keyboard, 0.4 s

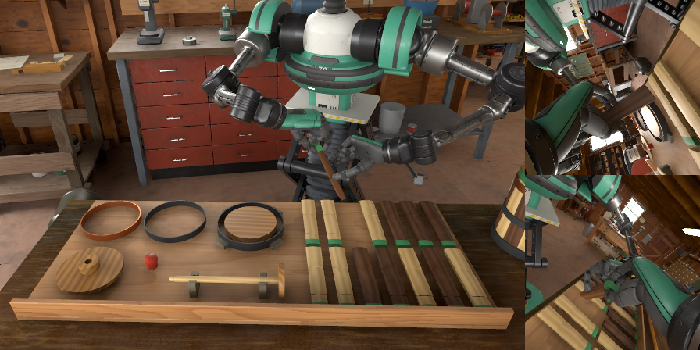R 127 434 851, 41 91 11, 87 -42 24, 9, tips 15 37 125, 22 61 127, 3 60 127, -10 40 66, -21 39 60. L 176 514 865, -87 45 -21, 24 1 -97, 29, tips 15 -25 124, 24 -69 125, 6 -69 125, -10 -42 56, -22 -42 50. Base. Camera 1440, 0 52 86, 100 1 0

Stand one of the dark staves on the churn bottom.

R> x9 L> x1 thumb -2 22 6 index 1 -11 3 middle 0 -11 3 ring 1 0 -1
